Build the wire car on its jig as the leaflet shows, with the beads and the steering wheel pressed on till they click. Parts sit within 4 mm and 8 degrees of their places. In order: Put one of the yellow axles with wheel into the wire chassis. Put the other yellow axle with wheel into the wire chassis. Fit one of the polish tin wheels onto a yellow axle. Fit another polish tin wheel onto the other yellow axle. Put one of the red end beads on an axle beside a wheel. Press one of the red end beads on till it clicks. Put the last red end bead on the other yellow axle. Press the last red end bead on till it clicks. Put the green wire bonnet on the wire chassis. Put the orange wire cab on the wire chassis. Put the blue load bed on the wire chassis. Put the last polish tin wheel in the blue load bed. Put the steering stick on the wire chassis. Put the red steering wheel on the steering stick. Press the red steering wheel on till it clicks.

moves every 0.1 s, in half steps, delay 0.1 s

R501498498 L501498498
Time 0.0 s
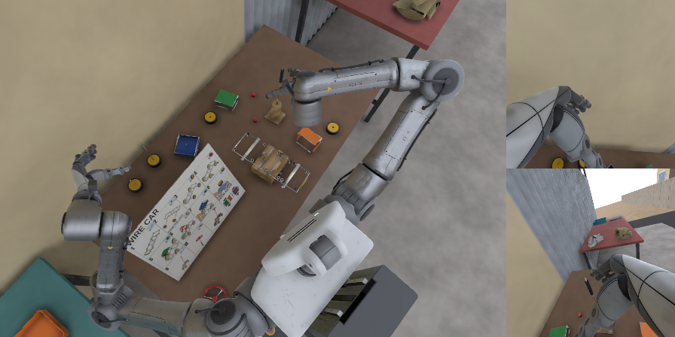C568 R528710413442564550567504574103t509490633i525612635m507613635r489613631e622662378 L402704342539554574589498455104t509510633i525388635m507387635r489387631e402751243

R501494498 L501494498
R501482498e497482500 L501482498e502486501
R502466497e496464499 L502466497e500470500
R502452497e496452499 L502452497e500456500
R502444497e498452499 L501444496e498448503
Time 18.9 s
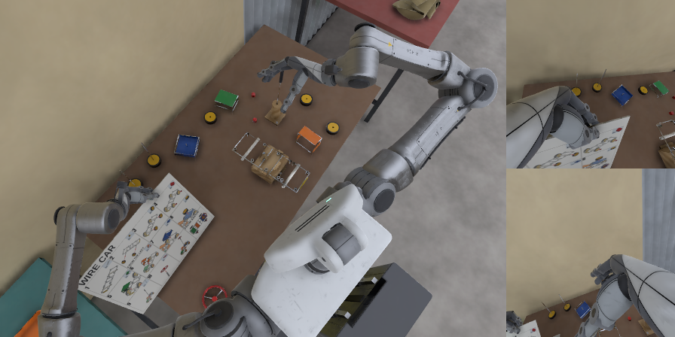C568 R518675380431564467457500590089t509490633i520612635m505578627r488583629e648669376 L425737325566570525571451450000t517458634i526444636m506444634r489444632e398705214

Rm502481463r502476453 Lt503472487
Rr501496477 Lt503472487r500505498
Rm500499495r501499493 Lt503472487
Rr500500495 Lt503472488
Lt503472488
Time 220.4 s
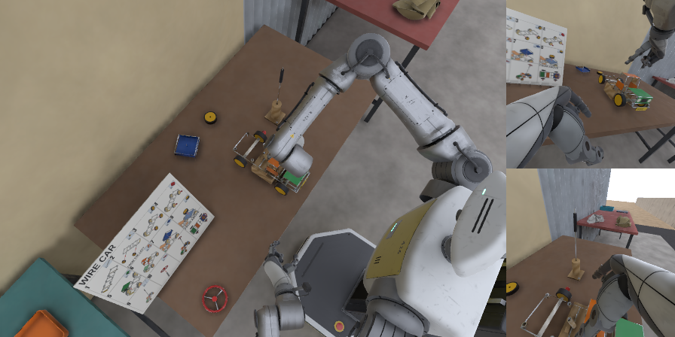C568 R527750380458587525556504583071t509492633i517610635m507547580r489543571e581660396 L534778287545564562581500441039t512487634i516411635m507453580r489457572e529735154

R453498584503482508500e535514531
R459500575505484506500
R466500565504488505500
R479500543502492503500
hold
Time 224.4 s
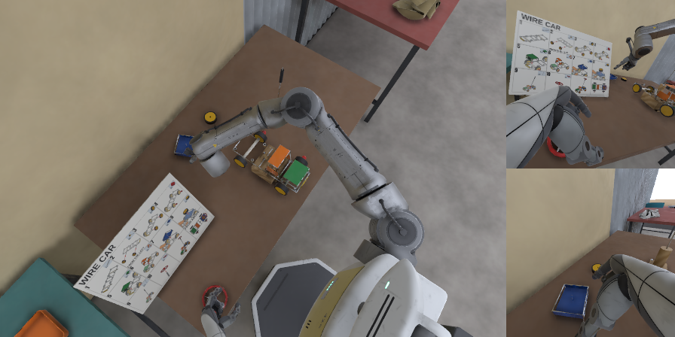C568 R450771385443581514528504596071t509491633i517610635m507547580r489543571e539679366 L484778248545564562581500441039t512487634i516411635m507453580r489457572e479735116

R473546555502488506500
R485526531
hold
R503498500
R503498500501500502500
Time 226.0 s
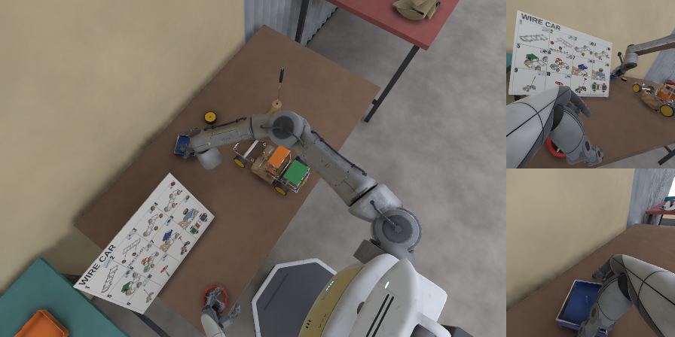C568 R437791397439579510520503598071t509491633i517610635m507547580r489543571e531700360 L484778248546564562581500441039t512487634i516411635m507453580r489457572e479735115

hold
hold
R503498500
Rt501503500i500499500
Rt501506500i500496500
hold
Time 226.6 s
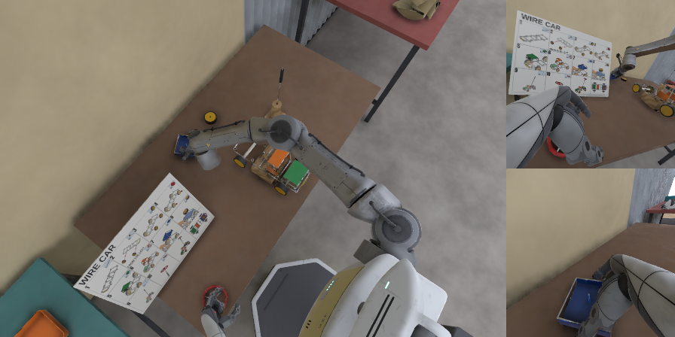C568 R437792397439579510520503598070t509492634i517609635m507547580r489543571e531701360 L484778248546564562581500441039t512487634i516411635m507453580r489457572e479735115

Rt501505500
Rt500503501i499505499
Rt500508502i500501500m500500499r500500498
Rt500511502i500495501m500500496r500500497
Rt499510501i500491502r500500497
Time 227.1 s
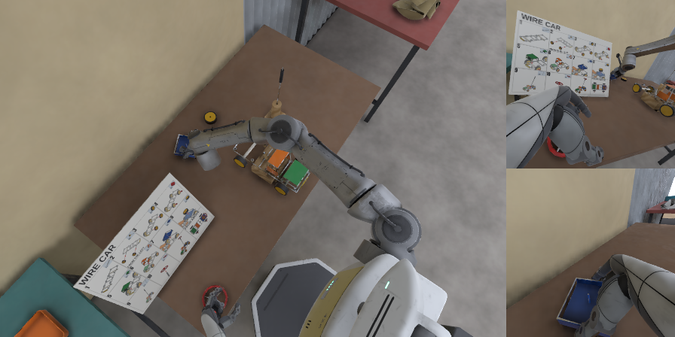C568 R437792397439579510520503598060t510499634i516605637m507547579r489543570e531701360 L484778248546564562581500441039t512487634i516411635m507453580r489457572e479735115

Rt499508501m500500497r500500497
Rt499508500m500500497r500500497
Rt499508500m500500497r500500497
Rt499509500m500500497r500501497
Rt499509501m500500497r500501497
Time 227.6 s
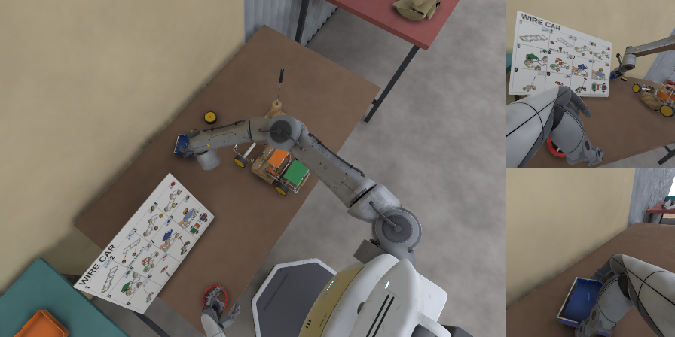C568 R437792397439579510520503598059t510500634i517603637m507547573r489544565e531701360 L484778248546564562581500441039t512487634i516411635m507453580r489457572e479735116

R502496499t499509501m500500497r500501497
R502486499t499509501m500500497r500501497
R502474499502500499500t499509501m500501497
R503468500t499510500r500501499
R502470499500498500500t499510500m500501499r500501499
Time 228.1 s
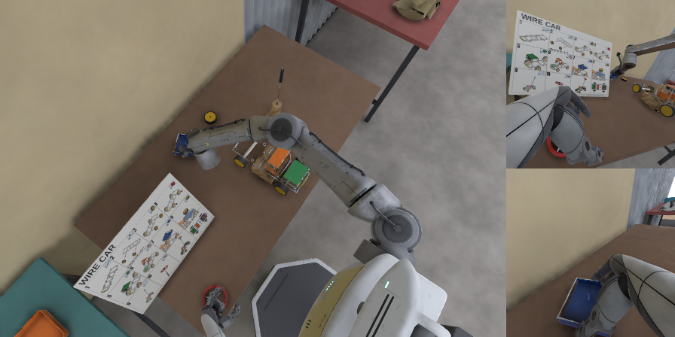C568 R437788397440579511520502598059t510500634i516603637m507548568r489545561e531698360 L484778248546564562581500441039t512487634i516411635m507453580r489457572e479735115

R503480500t498509501
Rt498509501
R503498500t498510501i500492502
Rt498510500
R506494498500502500500t498511500i501492501
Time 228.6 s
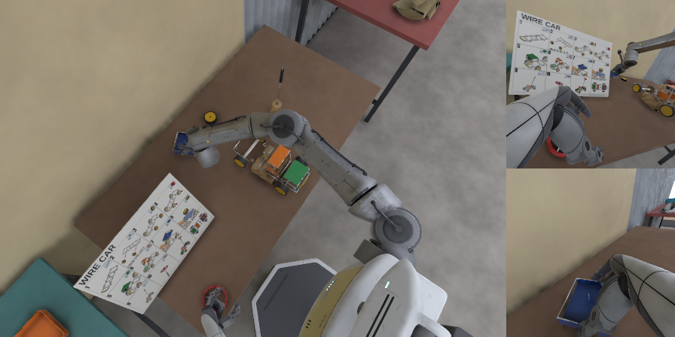C568 R437786397440579510519502598060t510499634i516602637m507548568r489546560e532696361 L484778248546564562581500441039t512487634i516411635m507453580r489457572e479735115

R525476496500506500500t498511501
R548456494500510500500t498512501i500494501e523450520
R567438493500512500500t499506500i499502499e536434528
R577432490500514500500t499495499i499518496m500499512r500497511
R555452494500510500500t499497499i499515497
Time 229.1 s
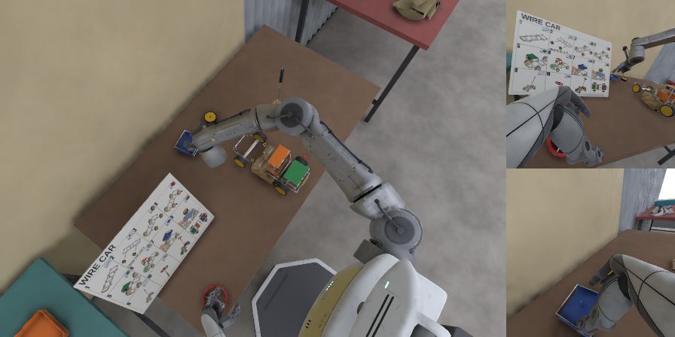C568 R449775396440579515527502596045t512509635i517594638m507547571r489545563e540683367 L485778248546564562581500441039t512487634i516411635m507453580r489457572e479735115

Rt500500499
R503498500499502498500i500505498
R500500500t501504500m500500501
Rt501504500
Rt501504500i500508498
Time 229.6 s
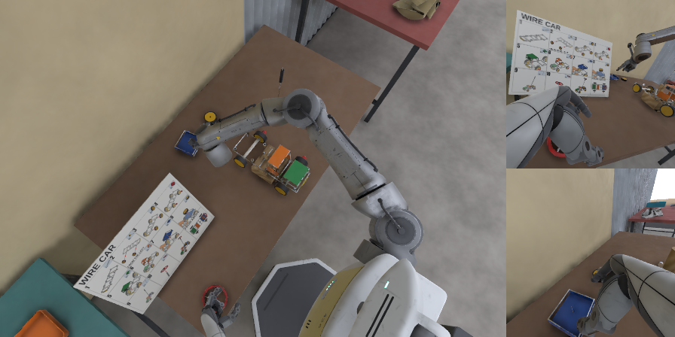C568 R451773396441579516530502595048t512510634i516601637m507547580r489543571e541681368 L484778248546564562581500441039t512487634i516411635m507453580r489457572e479735116

Rt501504500i500509498
Rt501504500
hold
Rt500502500
Rt500502500
hold
Rt500502500
hold
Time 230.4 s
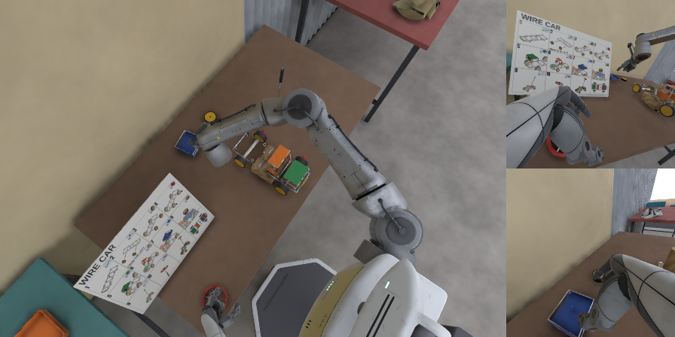C568 R451773396441579517530502595044t513518634i516610635m507547580r489543571e541681368 L484778248546564562581500441039t512487634i516411635m507453580r489457572e479735116

hold
Rt500501500
hold
Rt500501500
hold
Rt500501500
hold
Ri500495502m500500499
Rt500497500i500498500m500501500
Rt500499500i500496500m500500501
Rt500501500i500500499m500500501
Rt500501500
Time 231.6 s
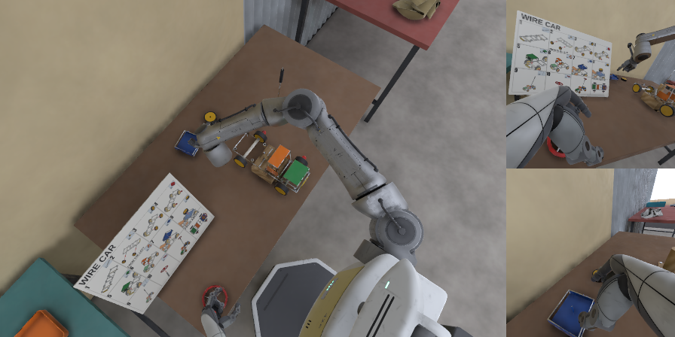C568 R451773396441579517530502595040t513518634i516601637m507547581r489543571e541681368 L484778248546564562581500441039t512487634i516411635m507453580r489457572e479735116

Rt500501500i500504498
Ri500505498
Ri500506498
Ri500509497
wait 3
Ri500501500m500500499
Rt500504500i500497501m500500497r500501498
Rt500508499i500493502m500500496r500500497
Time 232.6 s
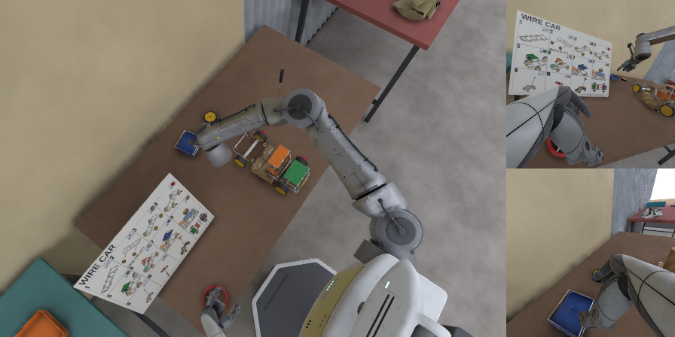C568 R451773396441579517530502595040t513519634i517605636m507547580r489543571e541681368 L484778248546564562581500441039t512487634i516411635m507453580r489457572e479735116

Rt500508499r500500497
Rt500506499i500495501m500500497r500500497
Rt499494501i500512497m500500503r500500503
Rt499496501i499510497
Rt500498501i500507498
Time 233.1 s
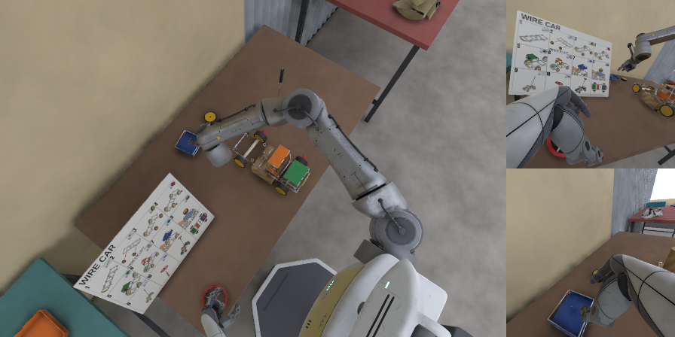C568 R451773396441579517530502595034t514524634i517602637m507547578r489543569e541681368 L484778248546564562581500441039t512487634i516411635m507453580r489457572e479735116

hold
Rt500502500
hold
Ri499507498
Ri500509498
Ri500508498
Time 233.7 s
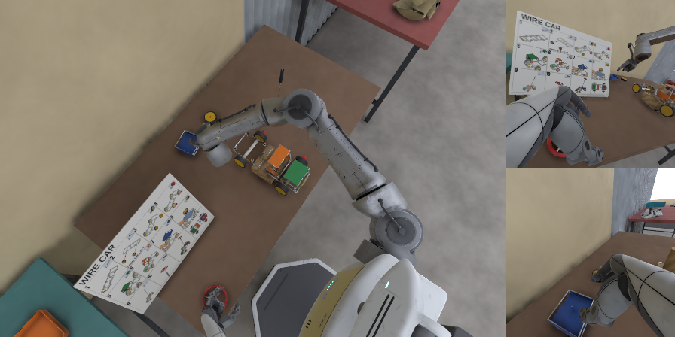C568 R451773396441579517530502595035t514525634i516605636m507547580r489544571e541681368 L484778248546564562581500441039t512487634i516411635m507453580r489457572e479735116

hold
Rt500496500
Rt500500499i500496501
Rt500505498i500491502m500500497r500500497
Rt500509498i500488502
Rt499494501i500501499m500500501r500500501
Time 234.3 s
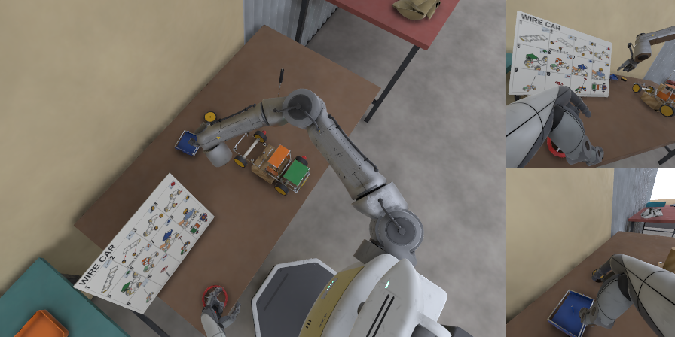C568 R451773396441579517530502595032t515527633i517603637m507547578r489544569e541681368 L484778248546564562581500441039t512487634i516411635m507453580r489457572e479735116

Rt499494501i500502498
Rt499496501i499501498
Rt500499501i500496500
Ri500494500
Rt500501500i500494500
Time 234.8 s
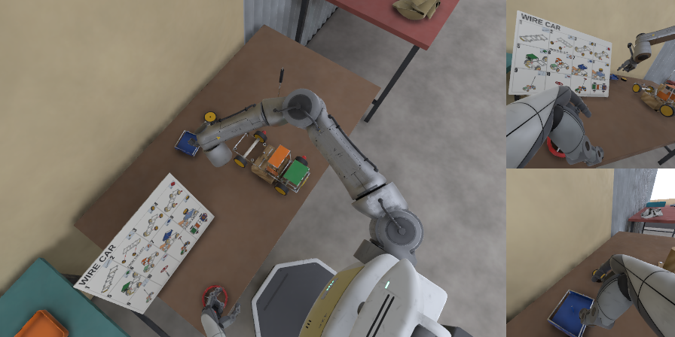C568 R451773396441579517530502595035t514522634i516600635m507547580r489544571e541681368 L484778248546564562581500441039t512487634i516411635m507453580r489457572e479735116

Rt500500499i500495500
Ri500494500
Rt500499500i500495500
Ri500495500
Ri500495500
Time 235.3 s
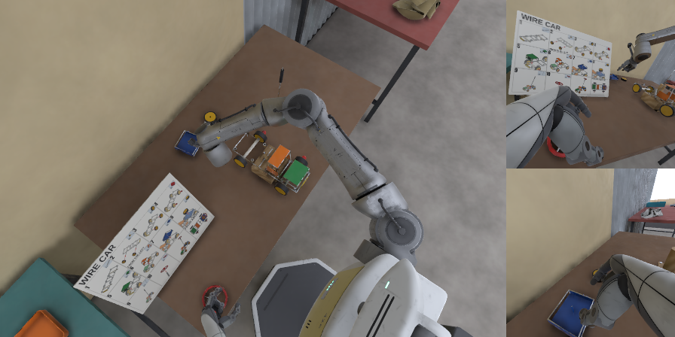C568 R451773396441579517530502595030t514522634i516590635m507547580r489544571e541681368 L484778248546564562581500441039t512487634i516411635m507453580r489457572e479735116

Rt500501500i500495500
Rt500502500i500495500
Ri500495500
Rt500502500i500495500
Rt501503500i500495500
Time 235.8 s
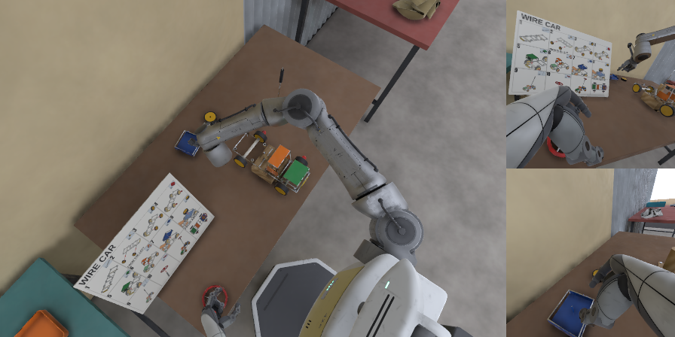C568 R451773396441579517530502595025t514524634i516583635m507547580r489544571e541681368 L484778248546564562581500441039t512487634i516411635m507453580r489457572e479735116

Ri500495500
Rt501503500i500495500
Rt501503500i500495500
Rt501503500i500495500
Rt501503500i500495500
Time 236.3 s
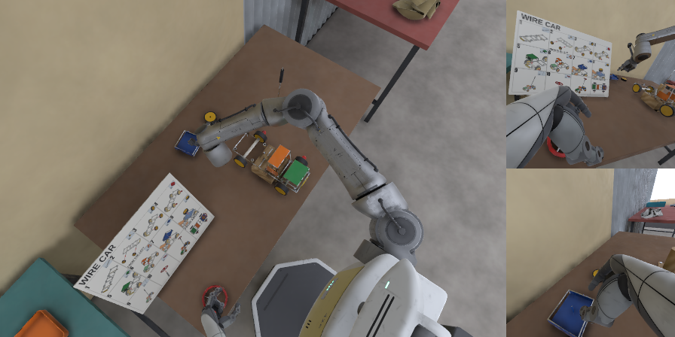C568 R451773396441579517530502595017t515528634i517575635m507547580r489544571e541681368 L484778248546564562581500441039t512487634i516411635m507453580r489457572e479735116

Rt501503500i500495500
Rt501503500i500495500
Rt501503500i500495500
Rt500503500i500495500
Rt500503500i500495500
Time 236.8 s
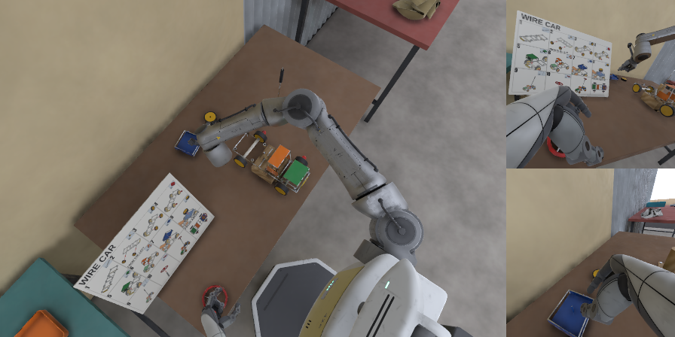C568 R451773396441579517530502595009t516532634i517567636m507547580r489544571e541681368 L484778248546564562581500441039t512487634i516411635m507453580r489457572e479735116

R502500499t500499500i500502500
R491510502500508500500t499495500i499508500
R478524504500520500500t498491500i499511500
R469534505498526501500t498490500i499512500
R468536504498526501500t498490500i500511500
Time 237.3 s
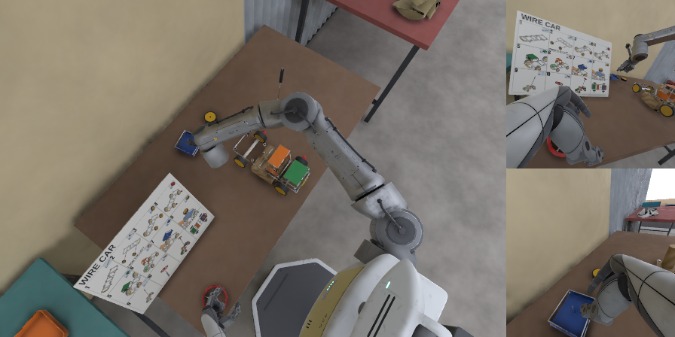C568 R449775396442579520536502593014t515529634i516572636m507547580r489544571e538685366 L485778248545564562581500441039t512487634i516411635m507453580r489457572e479735115

R481524504501518502500t498490500i500511500
Rt498489500i500510500
Rt498489500i500511500
R502496499t498489500i500511500
Rt498489500i500511500
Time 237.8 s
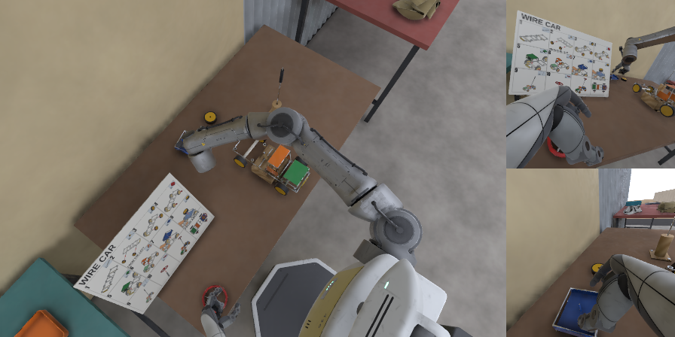C568 R445780398445579527547503588043t512510634i516592636m507547580r489544571e530692360 L485778248546564562581500441039t512487634i516411635m507453580r489457572e479735115

Rt498489500i500510500
Rt498490499i500510499
Rt498490499i500510499
hold
hold
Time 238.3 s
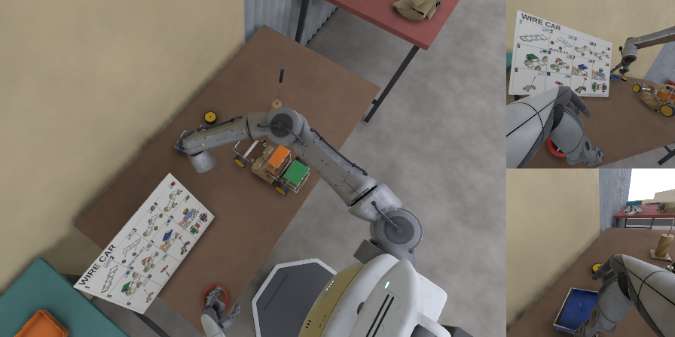C568 R444780397445579527547503588070t509492634i516610635m507547580r489544571e530692360 L484778248546564562581500441039t512487634i516411635m507453580r489457572e479735115

R495514504
R485532506
R479544508
R481544512500500500500
R486536511
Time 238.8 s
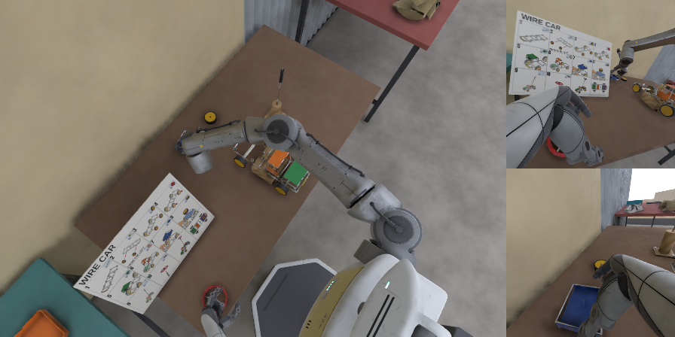C568 R441787399445579527547503588072t509491633i516611635m507547580r489544571e526700356 L484778248546564562581500441039t512487634i516411635m507453580r489457572e479735116

R492528506
R497514502
R501504502
hold
hold
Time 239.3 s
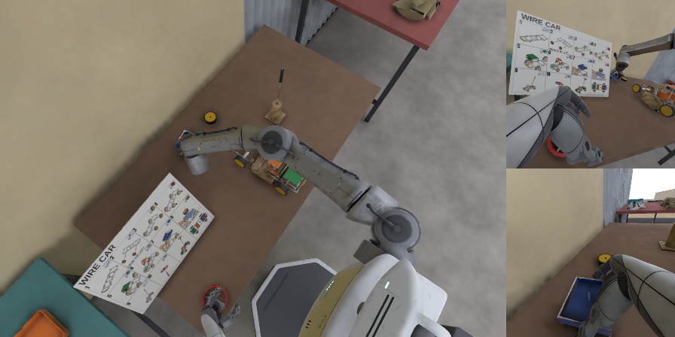C568 R439792400445579527547503588072t509491633i516611635m507547580r489544571e525704353 L484778248546564562581500441039t512487634i516411635m507453580r489457572e479735115

Rt500503500i500496501
Rt501506501i500492501
Rt501505500
Rt501504500i500496500
Rt501503500i500496500
Rt501504500i500496500
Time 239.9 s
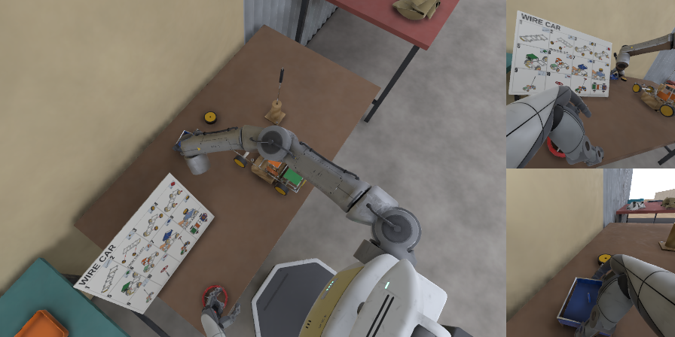C568 R438792400445579527547503588061t510498634i516603636m507547580r489544571e525704353 L484778248546564562581500441039t512487634i516411635m507453580r489457572e479735115

Rt500501500i500499500
Rt500506501i500495501m500500499r500500499
Rt500511501i500490501m500500496r500500497
Rt500514501i500487501
Rt500513501m500500497r500500497
Rt500514501i501487501m500500497r500500497
Rt500514501m500500497r500500497
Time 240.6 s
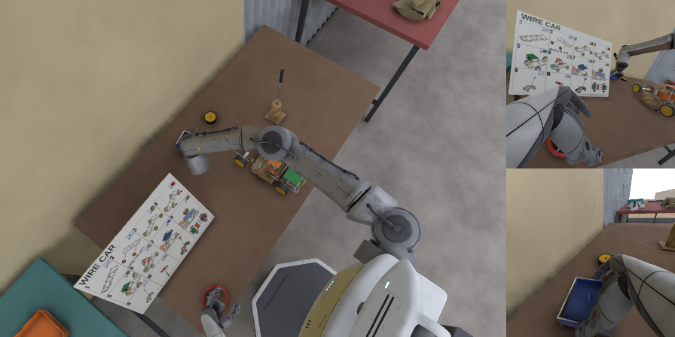C568 R438792400445579527547503588058t510500634i516601636m507548575r489544567e525704353 L484778248546564562581500441039t512487634i516411635m507453580r489457572e479735115

Rt500514501m500500497r500500497
Rt500514501m500500497r500501497
Rt500514501m500500497r500501497
Rt500514501m500500497r500501497
Rt500514501m500500497r500501498
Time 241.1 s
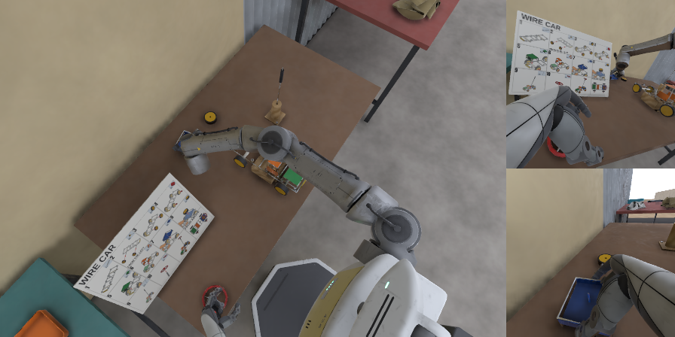C568 R438792400445579527547503588058t510500634i517601636m507548570r489545562e525704353 L484778248546564562581500441039t512487634i516411635m507453580r489457572e479735115

R506498501t500514501m500501498r500501498
Rt500514501r500502499
Rt500514501
Rt500514501
Rt500513501
R502494499t500513501
R502486499t500513501
